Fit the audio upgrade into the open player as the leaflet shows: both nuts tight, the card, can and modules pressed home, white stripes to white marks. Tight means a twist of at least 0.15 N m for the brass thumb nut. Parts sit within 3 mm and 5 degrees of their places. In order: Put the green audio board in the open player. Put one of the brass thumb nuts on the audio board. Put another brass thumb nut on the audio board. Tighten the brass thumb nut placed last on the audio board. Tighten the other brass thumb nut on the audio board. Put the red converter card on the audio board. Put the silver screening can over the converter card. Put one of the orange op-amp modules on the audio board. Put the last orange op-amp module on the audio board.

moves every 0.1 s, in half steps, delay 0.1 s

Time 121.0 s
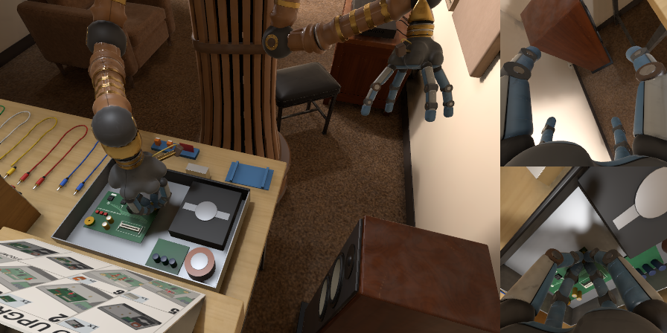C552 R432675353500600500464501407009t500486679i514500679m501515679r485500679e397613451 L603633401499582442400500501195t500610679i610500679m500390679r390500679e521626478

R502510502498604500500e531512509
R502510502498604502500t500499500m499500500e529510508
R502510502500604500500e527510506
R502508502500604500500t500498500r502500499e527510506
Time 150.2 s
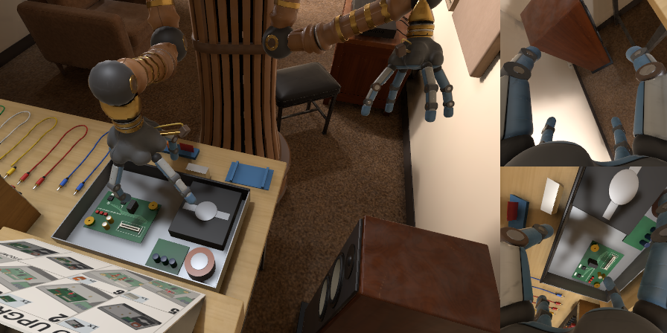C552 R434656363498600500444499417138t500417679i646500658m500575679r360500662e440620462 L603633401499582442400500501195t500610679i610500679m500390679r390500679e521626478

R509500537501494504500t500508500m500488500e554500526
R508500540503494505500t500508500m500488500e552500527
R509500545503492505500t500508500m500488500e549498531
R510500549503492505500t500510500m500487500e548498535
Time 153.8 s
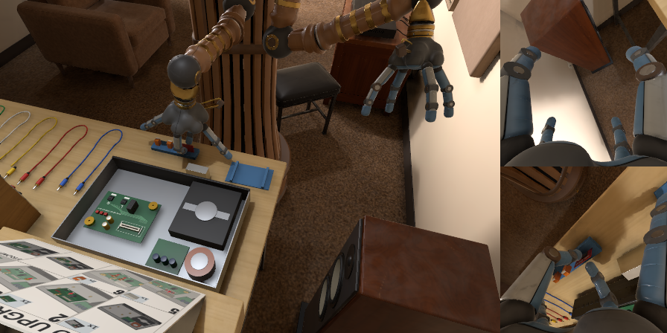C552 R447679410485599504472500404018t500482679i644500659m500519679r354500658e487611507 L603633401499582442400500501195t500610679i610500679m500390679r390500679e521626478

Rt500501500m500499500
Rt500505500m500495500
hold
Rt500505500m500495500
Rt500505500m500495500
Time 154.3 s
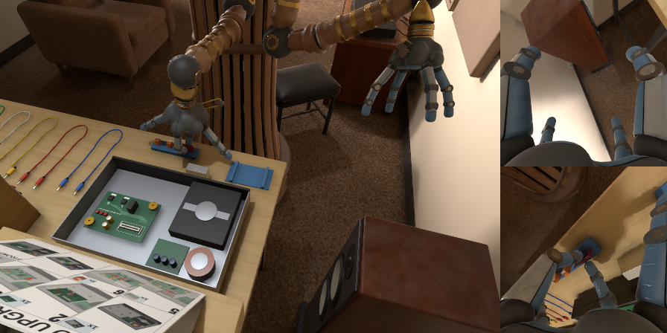C552 R447679410485599504472500404009t500486679i644500659m500515679r354500658e487611507 L603633401499582442400500501195t500610679i610500679m500390679r390500679e521626478

Rt500505500m500495500
Rt500505500m500494500
Rt500504499m500495499
Rt500512492i499500500m500482488r502500502
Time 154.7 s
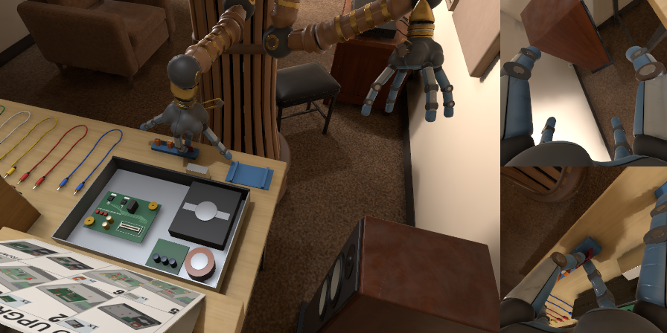C552 R447679410485599504472500404000t500491680i644500659m500510680r354500658e487611507 L603633401499582442400500501195t500610679i610500679m500390679r390500679e521626478

Rt500522483i496500504m500468474r506500505
Rt500527478i493500506m500461466r508500507
R498492502t500526480i493500506m500463468r508500506e509494496
R498480502i492500506m500463468r508500506e520486492
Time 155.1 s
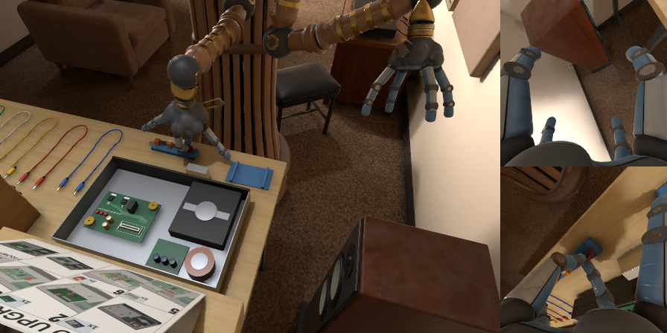C552 R447679410485599504472500404000t500493677i638500664m500508678r360500663e488610507 L603633401499582442400500501195t500610679i610500679m500390679r390500679e521626478

R498460500t500526481i494500505r508500506e541468482
R498442498i494500504r508500505e548460473
R492430480i497500502r508500505e518482463
R480426457e483508445
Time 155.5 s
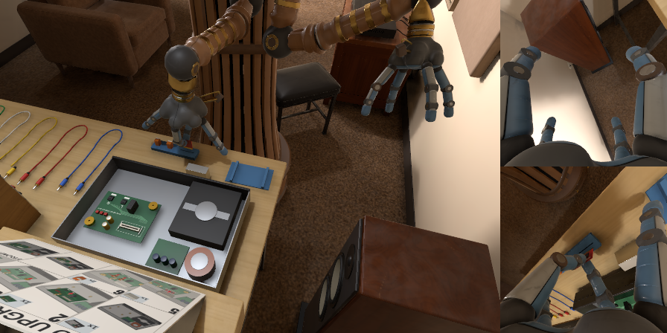C552 R447671410486599504473500404000t500493677i631500670m500508678r369500670e495605504 L603633401499582442400500501195t500610679i610500679m500390679r390500679e521626478

R469444432r506500504e470514420
R463470415e476502401
R461490404e492480390
R462498400r500500499e492470390
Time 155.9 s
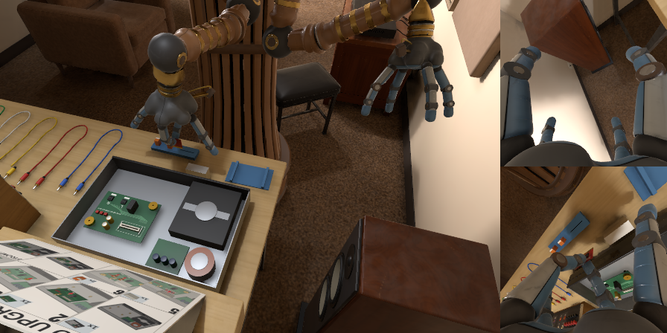C552 R440659393485599505472501404000t500493677i627500672m500507678r377500675e491604482 L603633401499582442400500501195t500610679i610500679m500390679r390500679e521626478

R462498400e481472394
R462498400i502500499r500500499e474474401
R459500402r505500502e468472401
R460500400e465468405
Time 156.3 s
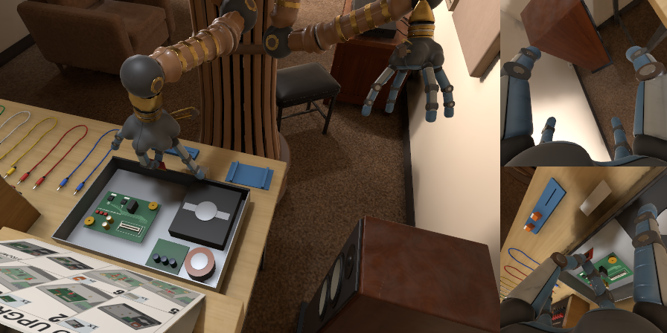C552 R432659371485599506472501404000t500493677i628500672m500507678r378500674e486597458 L604633401499582442400500501195t500610679i610500679m500390679r390500679e521626478

R460500400r506500503e458464406
R462500400e454462409
R464508407e443470419
R467518415e437478430
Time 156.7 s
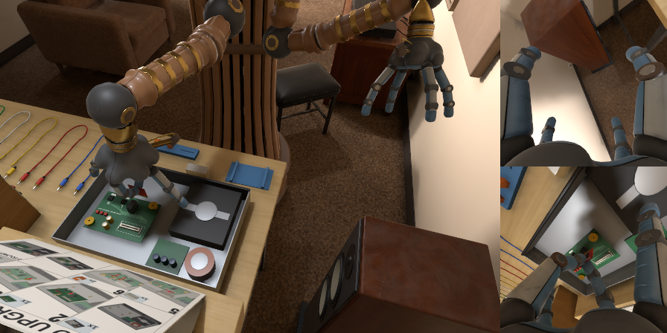C552 R424659349485599506472501404000t500493677i629500671m500507678r384500677e476589438 L603633401499582442400500501195t500610679i610500679m500390679r390500679e521626478

R474530437
R485540464
R495534487
R500522498
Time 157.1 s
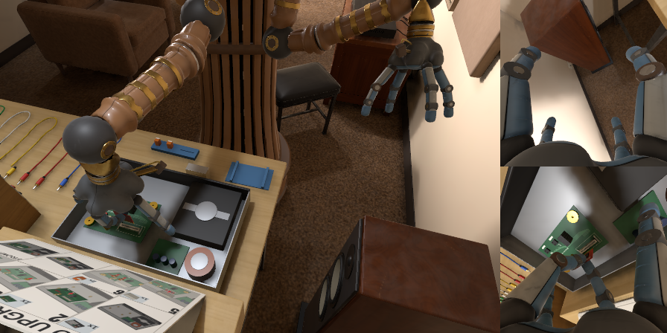C552 R419666337485599505472501404000t500493677i629500671m500507678r385500677e467587431 L603633401499582442400500501195t500610679i610500679m500390679r390500679e521626478

R502512502
hold
R500504502
hold
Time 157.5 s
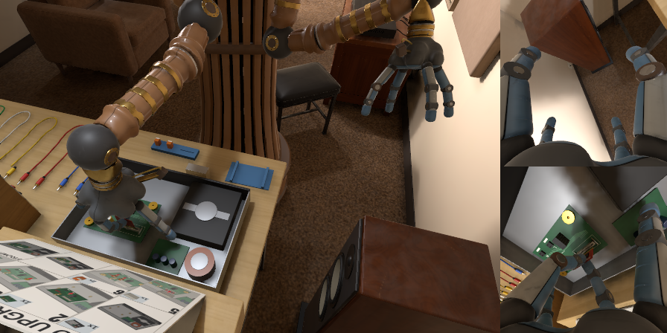C552 R420668336485599504472500404000t500493677i629500671m500507678r385500677e467588431 L603633401499582442400500501195t500610679i610500679m500390679r390500679e521626478

hold
hold
R499502504504496499500
R499508504509496498500
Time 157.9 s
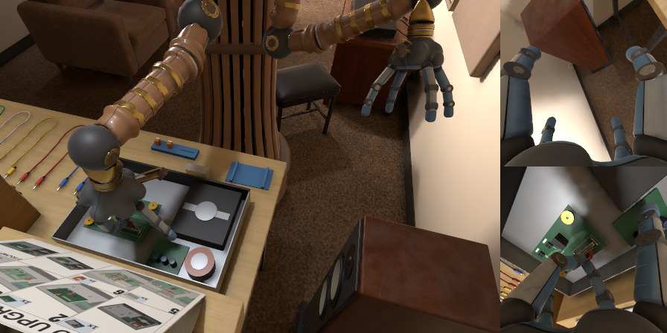C552 R420669336485599504473500404000t500493677i629500671m500507678r385500677e466588431 L603633401499582442400500501195t500610679i610500679m500390679r390500679e521626478

R498508502506498499500
R498506502
R500510502
R499512504
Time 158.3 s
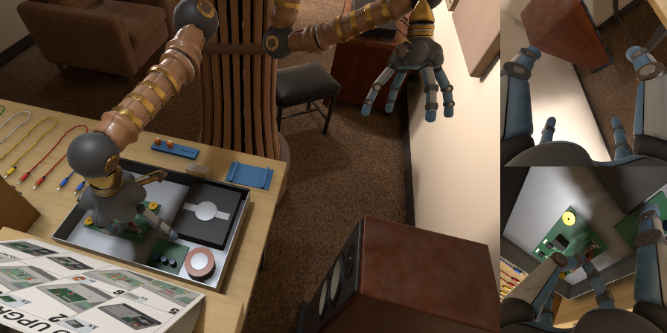C552 R420671337486599508475504403000t500493677i629500671m500507678r385500677e464587429 L603633401499582442400500501195t500610679i610500679m500390679r390500679e521626478

R497510504
hold
hold
hold
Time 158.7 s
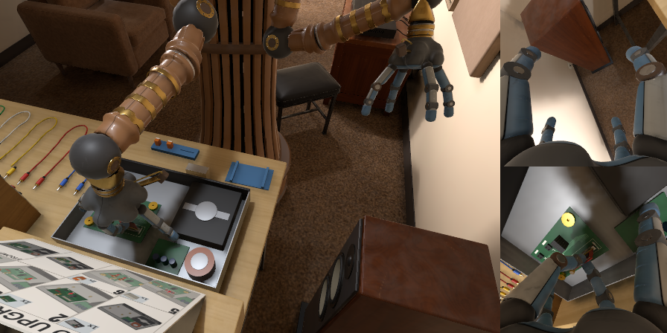C552 R420672337485599508475504403000t500493677i629500671m500507678r385500677e464588429 L604633401499582442400500501195t500610679i610500679m500390679r390500679e521626478

R497510504
R497512504
R497514504
R497516504
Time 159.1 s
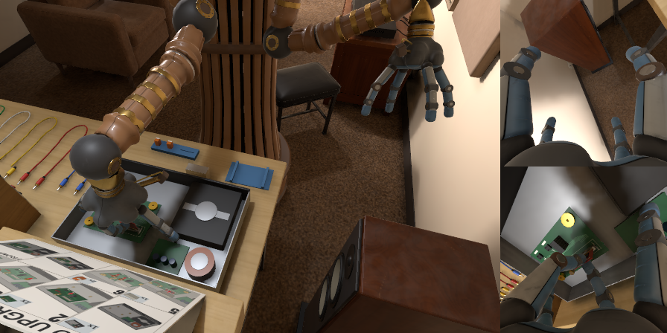C552 R420673337485599508475504403000t500493677i629500671m500507678r385500677e464588429 L603633401499582442400500501195t500610679i610500679m500390679r390500679e521626478

hold
R497510504
R497506504
R497502504
R498498502
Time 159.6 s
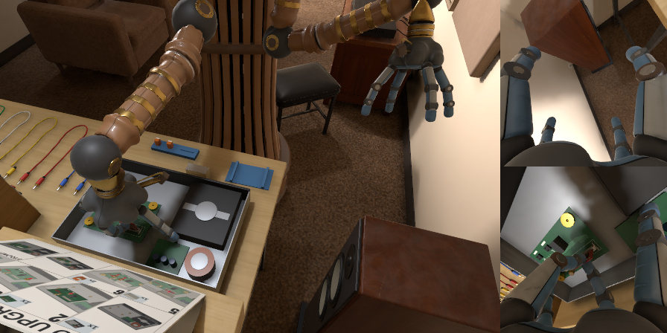C552 R420673337486599508475504403000t500493677i629500671m500507678r385500677e464588429 L603633401499582442400500501195t500610679i610500679m500390679r390500679e521626478

R498494502
R497492504
hold
hold
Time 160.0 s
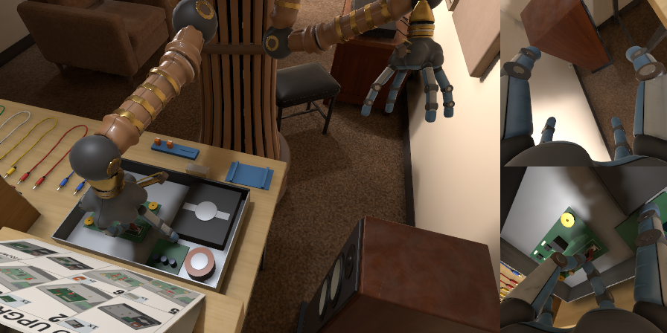C552 R420672337486599508475504403000t500493677i629500671m500507678r385500677e464588429 L603633401499582443400500501195t500610679i610500679m500390679r390500679e521626478

R498496502
Rt500520486m500470477
R498498502t500507496m500489494
Rt500499500m500501500
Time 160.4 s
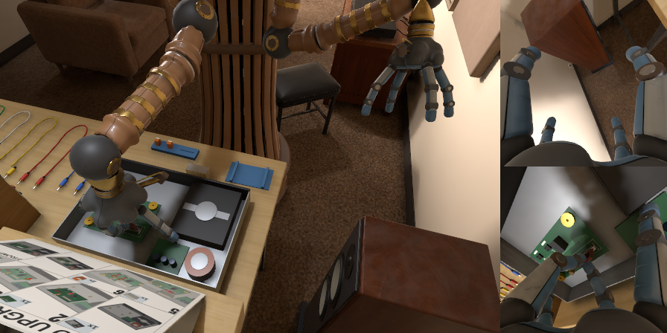C552 R420672337486599508475504403000t500493678i629500671m500508678r385500677e464588429 L603633401499582442400500501195t500610679i610500679m500390679r390500679e521626478

Rt500499500m500501500
Rt500499499m500501499
Rt500498499m500502499
Rt500496500i503500498m500504500r494500497
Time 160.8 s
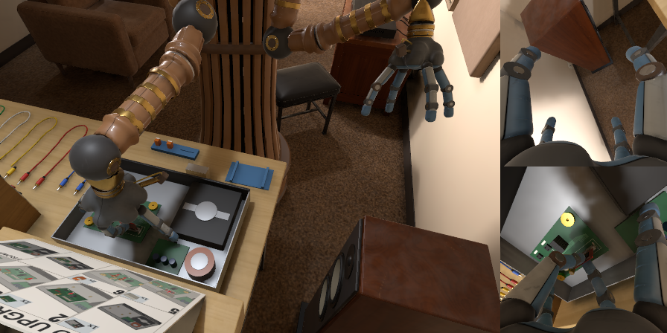C552 R420672337486599508474504403001t500490678i629500671m500510678r385500677e464588429 L603633401499582442400500501195t500610679i610500679m500390679r390500679e521626478

Rt500494501i509500494m500505501r483500491
Ri512500491r483500491
R500498502t500498501i510500492r484500490
Ri509500493m500501500r486500490
